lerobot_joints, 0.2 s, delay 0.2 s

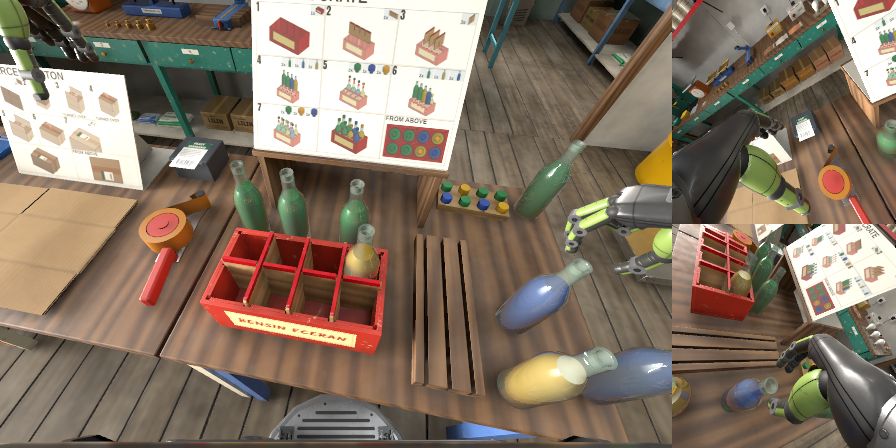R joints 122 107 -104 125 108 -75 -24, 315 -370 257, 1 0 -100, 71 70 1, 42, tips 15 18 124, 24 75 126, 7 76 125, -10 40 66, -22 39 60. L joints 106 63 -70 87 80 -90 22, 522 387 416, 0 0 -100, -100 -1 0, 96, tips 15 12 123, 21 -106 124, 4 -106 125, -13 -107 122, -28 -104 102. Torso joints 458. Base. Head 0 52. Camera 97 0 600, 62 0 -78, 0 -100 0
{"right_j1.pos": 122.5, "right_j2.pos": 106.6, "right_j3.pos": -103.7, "right_j4.pos": 124.8, "right_j5.pos": 107.8, "right_j6.pos": -75.1, "right_j7.pos": -24.4, "right_grip.pos": 44, "right_thumb_x.pos": 15.2, "right_thumb_y.pos": 18.2, "right_thumb_z.pos": 124.2, "right_index_x.pos": 24.2, "right_index_y.pos": 75.0, "right_index_z.pos": 125.7, "right_middle_x.pos": 6.7, "right_middle_y.pos": 75.6, "right_middle_z.pos": 125.5, "right_ring_x.pos": -9.7, "right_ring_y.pos": 40.5, "right_ring_z.pos": 65.6, "right_little_x.pos": -21.6, "right_little_y.pos": 39.4, "right_little_z.pos": 59.6, "left_j1.pos": 105.6, "left_j2.pos": 63.0, "left_j3.pos": -69.9, "left_j4.pos": 86.7, "left_j5.pos": 80.5, "left_j6.pos": -90.4, "left_j7.pos": 22.4, "left_grip.pos": 100, "left_thumb_x.pos": 15.1, "left_thumb_y.pos": 12.0, "left_thumb_z.pos": 123.1, "left_index_x.pos": 21.1, "left_index_y.pos": -105.6, "left_index_z.pos": 124.2, "left_middle_x.pos": 4.0, "left_middle_y.pos": -106.2, "left_middle_z.pos": 125.3, "left_ring_x.pos": -12.5, "left_ring_y.pos": -106.9, "left_ring_z.pos": 121.5, "left_little_x.pos": -28.1, "left_little_y.pos": -104.4, "left_little_z.pos": 102.2, "t1.pos": 457.9, "forward.pos": 0.0, "left.pos": 0.0, "turn_left.pos": 0.0, "pan.pos": 0.1, "tilt.pos": 51.6}

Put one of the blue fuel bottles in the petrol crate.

{"right_j1.pos": 122.1, "right_j2.pos": 108.2, "right_j3.pos": -109.9, "right_j4.pos": 125.4, "right_j5.pos": 104.7, "right_j6.pos": -70.9, "right_j7.pos": -26.5, "right_grip.pos": 33, "right_thumb_x.pos": 15.2, "right_thumb_y.pos": 24.2, "right_thumb_z.pos": 123.7, "right_index_x.pos": 23.7, "right_index_y.pos": 71.0, "right_index_z.pos": 125.2, "right_middle_x.pos": 6.3, "right_middle_y.pos": 71.1, "right_middle_z.pos": 125.0, "right_ring_x.pos": -9.7, "right_ring_y.pos": 40.5, "right_ring_z.pos": 64.9, "right_little_x.pos": -21.5, "right_little_y.pos": 39.4, "right_little_z.pos": 59.7, "left_j1.pos": 105.6, "left_j2.pos": 63.0, "left_j3.pos": -69.9, "left_j4.pos": 86.7, "left_j5.pos": 80.5, "left_j6.pos": -90.5, "left_j7.pos": 22.4, "left_grip.pos": 100, "left_thumb_x.pos": 15.1, "left_thumb_y.pos": 12.0, "left_thumb_z.pos": 123.1, "left_index_x.pos": 21.1, "left_index_y.pos": -105.6, "left_index_z.pos": 124.2, "left_middle_x.pos": 4.0, "left_middle_y.pos": -106.2, "left_middle_z.pos": 125.3, "left_ring_x.pos": -12.5, "left_ring_y.pos": -106.9, "left_ring_z.pos": 121.5, "left_little_x.pos": -28.1, "left_little_y.pos": -104.4, "left_little_z.pos": 102.2, "t1.pos": 457.7, "forward.pos": 0.0, "left.pos": 0.0, "turn_left.pos": 0.0, "pan.pos": 0.0, "tilt.pos": 51.5}
